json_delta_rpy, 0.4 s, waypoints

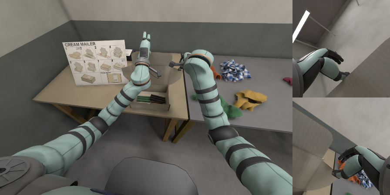R 632 -81 231, 41 17 -90, 90 -20 38, 35, tips 13 15 104, 18 63 105, 4 63 105. L 643 98 334, 98 8 -17, -17 -1 -99, 38, tips 13 -17 104, 17 -67 105, 4 -68 105. Base. Head 10 44. Camera 155 14 551, 59 12 -80, 17 -98 -3

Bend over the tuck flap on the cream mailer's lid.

{"right": {"position": {"x": -0.5, "y": -0.2, "z": 0.0}, "rotation": {"roll": -0.1, "pitch": 0.0, "yaw": 0.0}, "thumb": {"thumb_x": 0.1, "thumb_y": -0.6, "thumb_z": -0.2}, "index": {"index_x": -0.1, "index_y": -0.3, "index_z": -0.2}, "middle": {"middle_x": 0.0, "middle_y": -0.4, "middle_z": 0.5}}, "left": {"position": {"x": -48.7, "y": -4.0, "z": -27.7}, "rotation": {"roll": 0.0, "pitch": 0.1, "yaw": 0.2}, "grip": 0.59, "thumb": {"thumb_x": 0.1, "thumb_y": 10.1, "thumb_z": -0.5}, "index": {"index_x": 0.0, "index_y": -0.1, "index_z": 0.0}}, "base": {"forward": 0.0, "left": 0.1, "turn_left": 0.0}}
